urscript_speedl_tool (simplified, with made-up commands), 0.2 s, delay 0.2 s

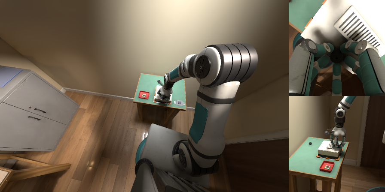R 176 751 434, 0 100 0, 94 0 -34, 32, tips 0 -24 146, 22 -7 147, 14 19 147, -14 19 146, -23 -8 147. Camera 834, 0 86 51, 100 0 0

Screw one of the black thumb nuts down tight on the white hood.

speedl(in_tool([0.000, 0.002, 0.000, 0.00, 0.00, -1.97]), a=5)
rq_move(205)
set_thumb([0.000, 0.000, 0.000])
set_index([0.000, 0.000, 0.000])
set_middle([0.000, 0.000, 0.000])
set_ring([0.000, 0.000, 0.000])
set_little([0.000, 0.000, 0.000])
